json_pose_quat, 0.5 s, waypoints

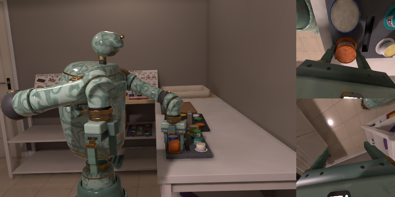R 341 -563 192, 1 0 -100, -1 100 0, 110. L 449 -70 46, 0 1 -100, 100 -2 0, 62. Base. Camera 656 -1160 490, -28 94 -19, 96 28 -4
{"right": {"position": [0.341, -0.563, 0.192], "rotation": [0.005, -0.004, 1.000, -0.002], "gripper": 0.110}, "left": {"position": [0.449, -0.070, 0.046], "rotation": [0.000, -0.713, -0.701, -0.003], "gripper": 0.062}, "base": [0.000, 0.000, 0.000]}

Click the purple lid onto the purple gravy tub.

{"left": {"position": [0.443, -0.037, 0.092], "rotation": [-0.001, -0.713, -0.702, -0.004]}}
